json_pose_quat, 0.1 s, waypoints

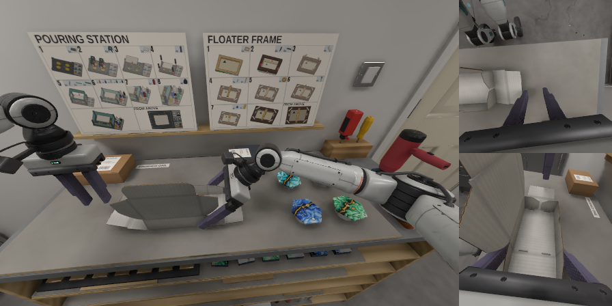R 466 2 870, 9 69 -72, 99 -13 0, 115. L 509 300 929, 0 0 -100, 4 100 0, 40. Base. Head -12 35. Camera 156 -18 1291, 80 -16 -58, -20 -98 0
{"right": {"position": [0.466, 0.002, 0.870], "rotation": [0.247, -0.696, -0.613, -0.280], "gripper": 0.115}, "left": {"position": [0.509, 0.300, 0.929], "rotation": [0.002, -0.019, -1.000, 0.000], "gripper": 0.040}, "base": [0.000, 0.000, 0.000], "head": [-0.201, 0.619]}

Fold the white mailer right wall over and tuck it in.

{"right": {"position": [0.466, 0.001, 0.870], "rotation": [0.248, -0.696, -0.613, -0.279], "gripper": 0.113}, "left": {"position": [0.510, 0.304, 0.882], "rotation": [0.002, -0.065, -0.997, 0.045]}, "head": [-0.185, 0.619]}
